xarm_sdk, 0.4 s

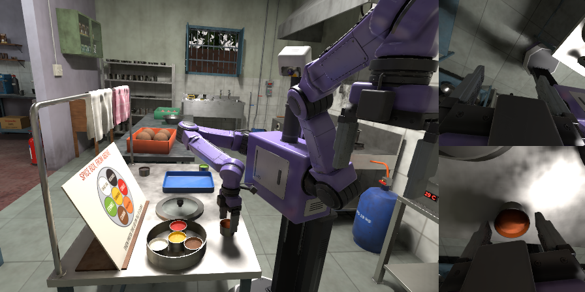R 284 -11 46, 0 -1 -100, -5 -100 1, 79. L 340 479 453, 0 0 -100, 0 -100 0, 94. Base. Camera 684 663 573, -43 -86 -28, -90 44 6
right.set_servo_cartesian([284.0, -10.8, 45.7, 179.7, 0.2, -2.6])
right.set_gripper_position(714)
left.set_servo_cartesian([339.9, 478.7, 453.1, -180.0, 0.0, 0.0])
left.set_gripper_position(850)
base.move(0.0, 0.0, 0.0)

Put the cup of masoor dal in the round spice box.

right.set_servo_cartesian([283.9, -10.9, 45.8, 179.7, 0.1, -2.6])
right.set_gripper_position(660)
left.set_servo_cartesian([339.9, 478.8, 453.1, -180.0, 0.0, 0.0])
base.move(0.0, 0.1, 0.0)
